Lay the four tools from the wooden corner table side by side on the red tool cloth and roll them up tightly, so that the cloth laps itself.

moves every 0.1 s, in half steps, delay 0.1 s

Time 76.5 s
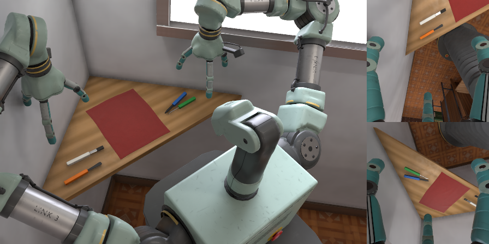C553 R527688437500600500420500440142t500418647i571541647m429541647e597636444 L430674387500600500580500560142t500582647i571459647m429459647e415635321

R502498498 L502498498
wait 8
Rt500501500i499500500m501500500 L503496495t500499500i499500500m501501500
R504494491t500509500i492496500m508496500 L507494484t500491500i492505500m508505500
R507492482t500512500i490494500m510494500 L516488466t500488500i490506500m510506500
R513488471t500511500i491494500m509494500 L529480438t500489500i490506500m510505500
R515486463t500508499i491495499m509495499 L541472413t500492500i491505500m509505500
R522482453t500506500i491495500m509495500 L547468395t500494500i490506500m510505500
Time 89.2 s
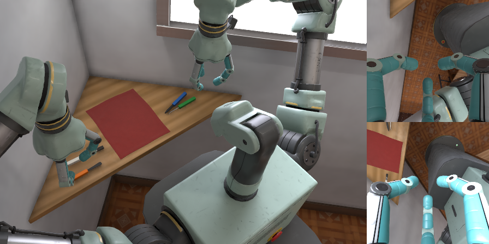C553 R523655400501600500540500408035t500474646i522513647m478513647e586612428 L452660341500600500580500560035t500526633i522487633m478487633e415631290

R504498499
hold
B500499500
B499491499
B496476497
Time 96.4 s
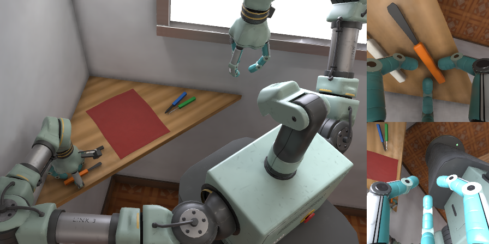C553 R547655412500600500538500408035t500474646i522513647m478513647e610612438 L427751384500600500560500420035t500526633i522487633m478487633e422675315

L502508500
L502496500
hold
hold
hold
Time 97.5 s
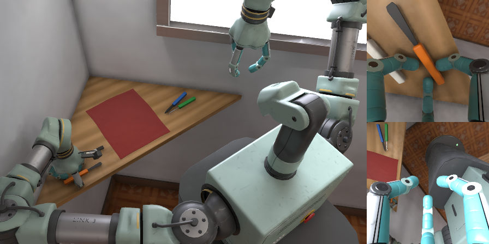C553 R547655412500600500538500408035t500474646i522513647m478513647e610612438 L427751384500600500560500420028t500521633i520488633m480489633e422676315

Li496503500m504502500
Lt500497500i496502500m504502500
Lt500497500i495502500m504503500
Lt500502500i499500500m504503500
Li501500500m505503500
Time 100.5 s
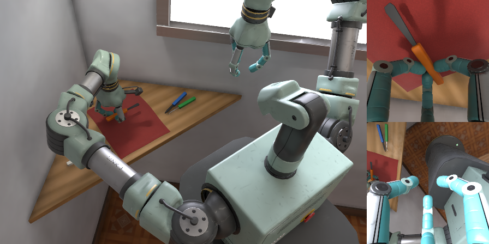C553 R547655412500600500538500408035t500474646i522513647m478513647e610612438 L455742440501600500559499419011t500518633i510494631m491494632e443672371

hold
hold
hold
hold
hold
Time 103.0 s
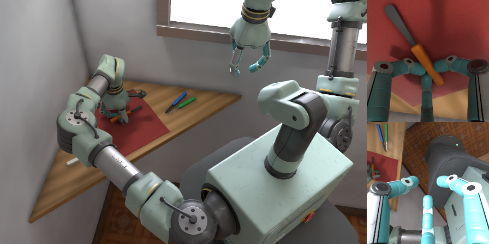C553 R547655412500600500538500408035t500474646i522513647m478513647e610612438 L456750444500600500558500419011t500518632i509493631m492493631e445678375

Lt500501500i501499500m499499500
L502490498t500503500i503499500m498499500
L502484498t500504500i504498500m497498500
L499476494t500506499i508496500m492496500
L490466479t500507500i510495501m489495501
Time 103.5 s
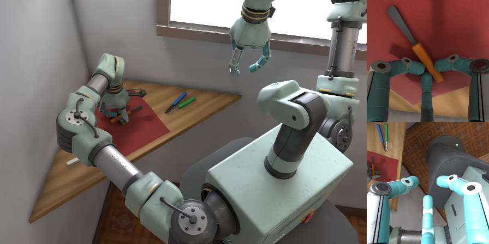C553 R547655412500600500538500408035t500474646i522513647m478513647e610612438 L456749444500600500558500419018t500522633i512491631m489491632e445677375

L476460460500500502500t500503500m490496501
L455464425501502504500i506498501m494498501
L438474396499504504500
L425484374499504504500e429490383
L422488366499504504500m499500500
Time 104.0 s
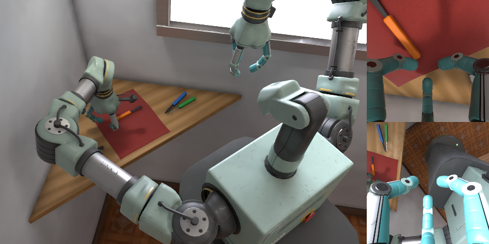C553 R547655412500600500538500408035t500474646i522513647m478513647e610612438 L448742430498600500557501418035t500526633i522487633m479487633e437671363

L422494368499504506500
L428498377499504504500
L443502403
L460506430498502502500
L481504463
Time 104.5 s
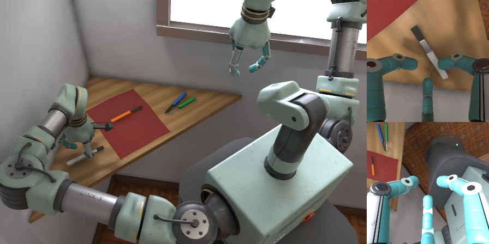C553 R547655412500600500538500408035t500474646i522513647m478513647e610612438 L431742402495600501555503416036t500526633i522487633m478487633e425670333

hold
L502498498500500500500
hold
hold
L502496498
hold
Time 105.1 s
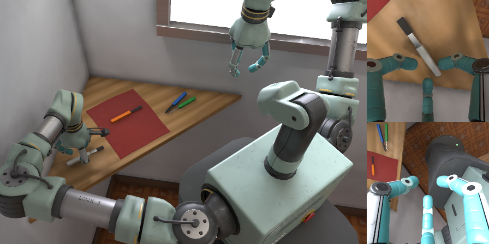C553 R547655412500600500538500408035t500474646i522513647m478513647e610612438 L430743400495600500554503416036t500526633i522487633m478487633e424670331

L498502500
L495512505
L491522508
L491530506500498500500
L494532503
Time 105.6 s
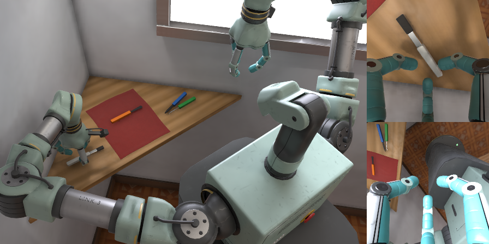C553 R547655412500600500538500408035t500474646i522513647m478513647e610612438 L428745401495600500554503416036t500526633i522487633m478487633e424672332

L498528500
L502518500
hold
hold
hold
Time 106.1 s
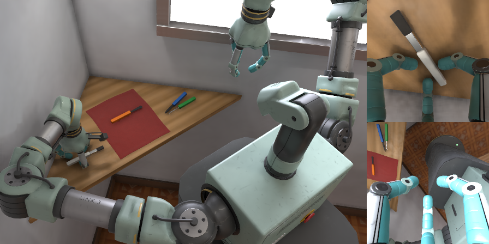C553 R547655412500600500538500408035t500474646i522513647m478513647e610612438 L428751401495600500555503417036t500526633i522487633m478487633e424674333

hold
hold
hold
L504496499
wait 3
Lt500496500i497502500m504502500
Lt500495500i496503500m504503500
Lt500495500i496503500m504503500
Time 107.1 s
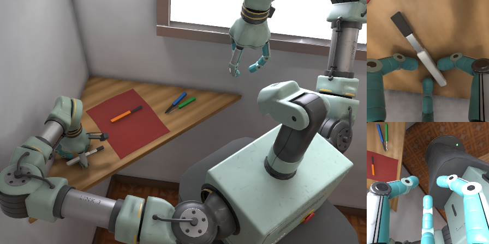C553 R547655412500600500538500408035t500474646i522513647m478513647e610612438 L428750401495600500555503417032t500524633i521487633m479488633e424674333

Lt500497500i496503500m504503500
Lt500497500i496502500m504503500
L502498500t500497500i496502500m505502500
Lt500496500i496502500m505502500
Lt500501500i496503500m505503500
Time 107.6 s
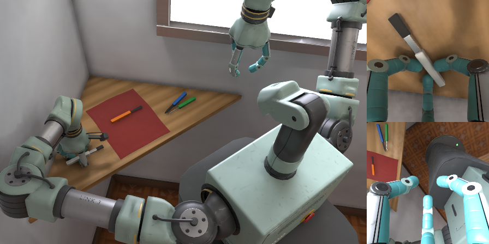C553 R547655412500600500538500408035t500474646i522513647m478513647e610612438 L428751402495600500555503417018t500518633i515491633m486491633e424674333

Li496503500m499500500
Li495503499
Li495503499
Lt500497499i498501498m504503498
Lt500495497i497502497m507504496
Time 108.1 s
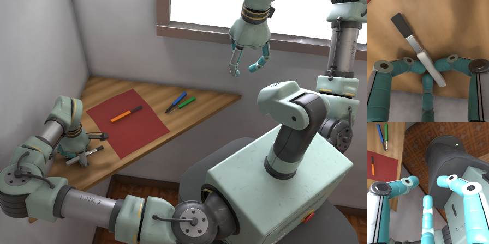C553 R547655412500600500538500408035t500474646i522513647m478513647e610612438 L428751402495600500555503417016t500520633i510494633m486492633e424674333

Lt500493496i495504495m509505494
L502496500m506504496
L502492500m504504498
L502486500i497505497m502504499
L502480500m502505499
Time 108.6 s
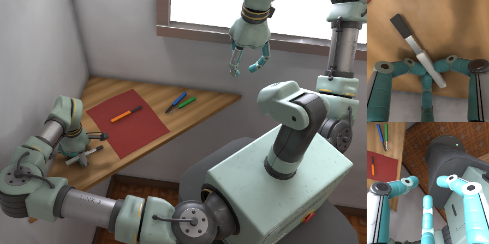C553 R547655412500600500538500408035t500474646i522513647m478513647e610612438 L428750402495600500555503417010t500518632i508493631m492493631e424674333

L504474499
L511466506
L521462516i496504496m504504496
L544468541
L564480559500498500500
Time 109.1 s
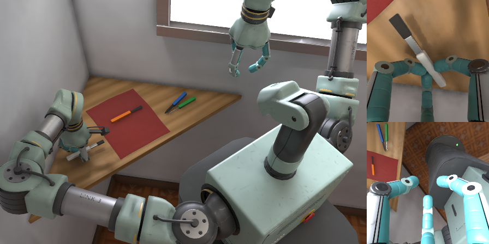C553 R547655412500600500538500408035t500474646i522513647m478513647e610612438 L430744404495600501555503417010t500518632i508493631m493493631e425671334

L581488576
L588492581500496500500
L589494583
L589494583500496500500
L588494581
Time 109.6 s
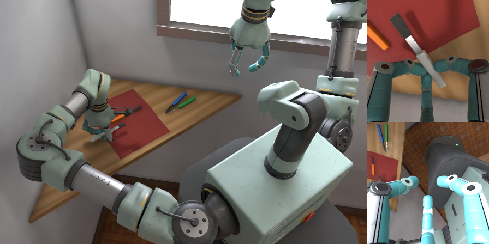C553 R547655412500600500538500408035t500474646i522513647m478513647e610612438 L448742421495600500557503418009t500518632i508493631m493493631e431670352

L586496577502498500500
L573508566502498500500
L556520550
L535530532
L517532515i497505497m502505497
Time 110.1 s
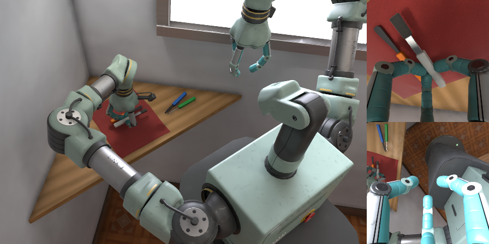C553 R547655412500600500538500408035t500474646i522513647m478513647e610612438 L464745437495600500558503419009t500518632i508493631m493493631e444672372

L507530503
L502520498
L500510498
hold
hold
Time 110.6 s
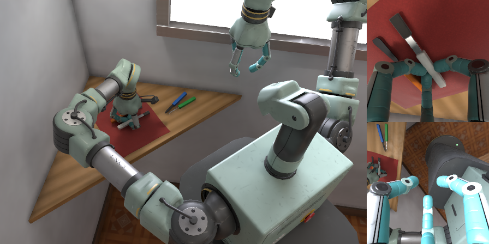C553 R547655412500600500538500408035t500474646i522513647m478513647e610612438 L465750438495600500558503419009t500518632i508493631m493493631e444675373

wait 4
L499498496
hold
hold
hold
L502496498t500495498i498504498m502504498
L502494498t500498499i499501499m501501499
L502492498t500501500i501500500m499500500
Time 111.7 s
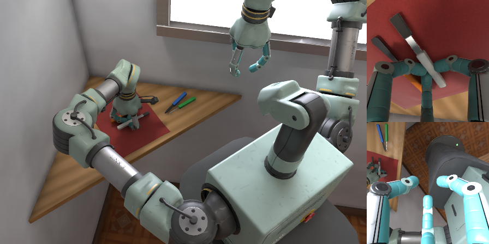C553 R547655412500600500538500408035t500474646i522513647m478513647e610612438 L465750438495600500558503419010t500518632i508493631m493493631e444676373

L502492498t500502500i502499500m498499500
L502486498t500503500i503498500m497498500
L502478498500496500500t500504500i504498500m496498500
L506466501500484500500t500508500i511495501m488495501
L513462506500468500500t500505500i511495501e510492510
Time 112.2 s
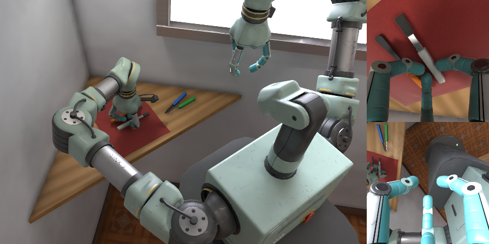C553 R547655412500600500538500408035t500474646i522513647m478513647e610612438 L465747438495600500561503421022t500525632i513490631m487490631e444673373

L527468515502438500500t500501500i509497501m491497501
L539480521504412497500
L546488526504392497500m498499501
L548492528504384497500
L550494529504380497500
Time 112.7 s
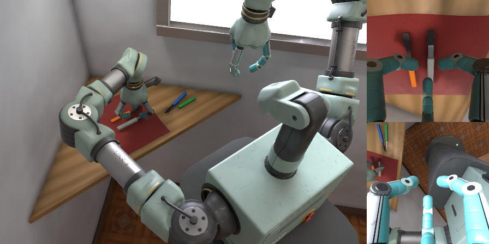C553 R547655412500600500538500408035t500474646i522513647m478513647e610612438 L472742442496600499594503466034t500526632i522487632m478487632e448674377

L550496527504380497500
L550494527504380497500e535530532
L550494527504380497500e539534533
L550494527503378495500
L550494527505378495500
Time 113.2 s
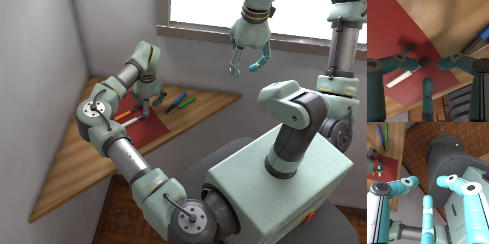C553 R547655412500600500538500408035t500474646i522513647m478513647e610612438 L483742449499600499583501556035t500526632i522487632m478487633e455679384

L548494528505378495500
L550496527505380493500
L550496527505380493500
L550494527505380493500e541536523
L550494527505380493500e543534522
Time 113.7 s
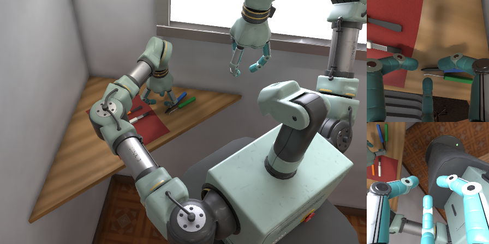C553 R547655412500600500538500408035t500474646i522513647m478513647e610612438 L494741456503600504504496600035t500526632i522487632m478487633e463685390

L550496527507380493500
L552498529505390495500e550514525
L557502530505404495500e551502525
L550504527504432497500e552492527
L541506521502460498500e544496520
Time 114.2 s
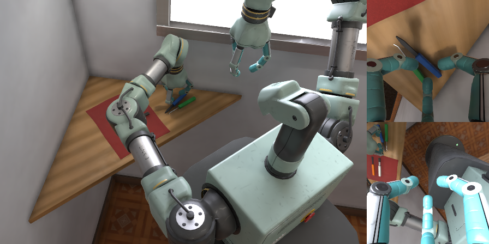C553 R547655412500600500538500408035t500474646i522513647m478513647e610612438 L506741464502600510428495569035t500526632i522487632m478487633e473690395

L525504512
L509502504502494500500
hold
hold
L499496496
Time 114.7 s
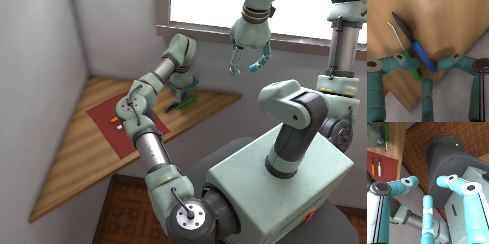C553 R547655412500600500538500408035t500474646i522513647m478513647e610612438 L510742467501599510420494560035t500526632i522487632m478487633e478690398

Li493504502m507504502
hold
Li493504502m507505502
Li493504502m507505502
Li495503502m504503502
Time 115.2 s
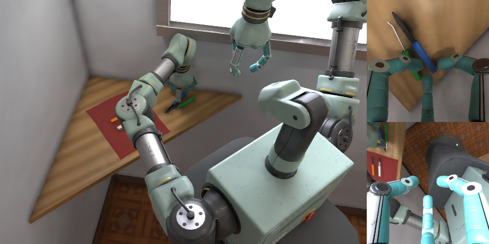C553 R547655412500600500538500408035t500474646i522513647m478513647e610612438 L510742467501599511420494560024t500526632i515491635m485491635e478690398

Li498501503m502501503
Li501500504m499499504
Li502499504m498498504
Li503498504m497498504
Li503498504m496498504
Li504498504m496498504
Li504498504m496498504
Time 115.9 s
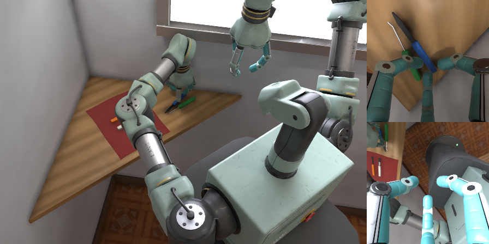C553 R547655412500600500538500408035t500474646i522513647m478513647e610612438 L510742467501599511420494560026t500526632i516491643m484490643e478690398

Li503498503
hold
L499498496500504500500
L502498498498526500500
L504498497498552502500
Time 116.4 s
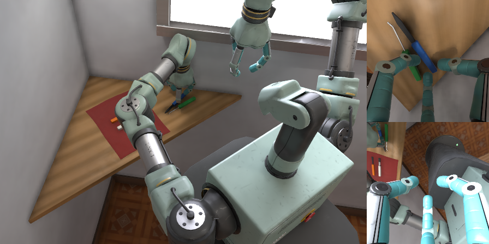C553 R547655412500600500538500408035t500474646i522513647m478513647e610612438 L510742467501599510421494561031t500525633i520489646m480489647e478690398

L508498499497580505500
L510498498497598505500
L512498500495608507500
L515500505495612505500
L516500509495612507500
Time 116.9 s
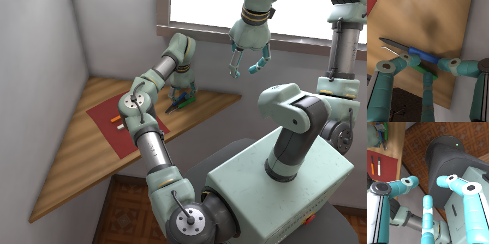C553 R546655410500600500538500408035t500474646i522513647m478513647e609612438 L511742465503600506476495597031t500526632i520489646m480489647e480686399

L506504509498500500500 B500500500
B500500500
L504504511498496500500
hold
hold
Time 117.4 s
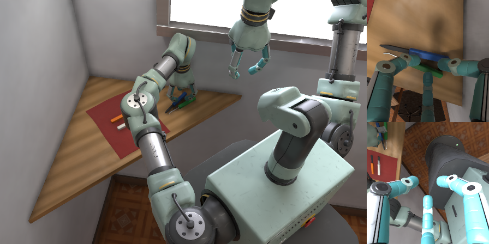C553 R546655410500600500538500408035t500474646i522513647m478513647e610613439 L511742464503600505485495599031t500526632i520489646m480489647e482685399

L502504510498500500500
L501506504
L502508498
L500512492
L502508489
